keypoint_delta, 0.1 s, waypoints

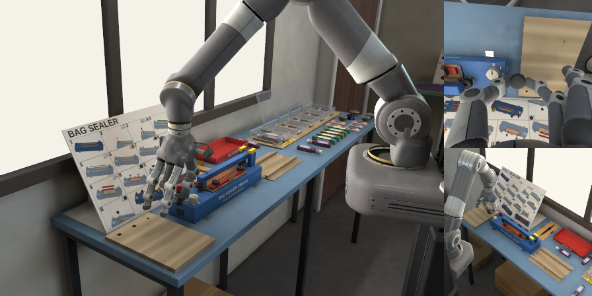R -103 506 1030, -1 100 -1, -56 -2 -83, 25, tips 0 -25 175, 30 95 176, 0 23 177, -30 95 176. Base. Camera 595, 1 34 94, 100 -3 0

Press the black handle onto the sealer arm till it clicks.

R517471535492500486509500512t500523491i500499500m500466484r500499500 B500500500
